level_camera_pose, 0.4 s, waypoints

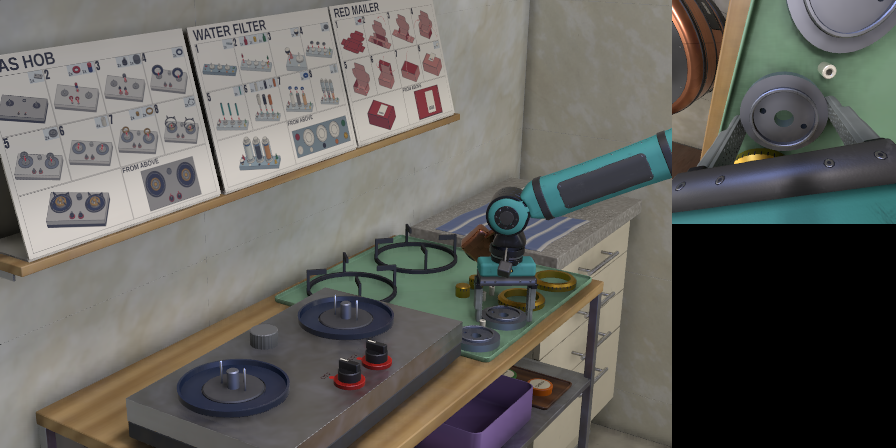R 342 813 1860, 0 100 0, -100 0 -2, 93. Camera 831, 0 31 95, 100 0 0
R585703715500600500400500498093

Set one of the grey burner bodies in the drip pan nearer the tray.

R576690710500600500400500498083
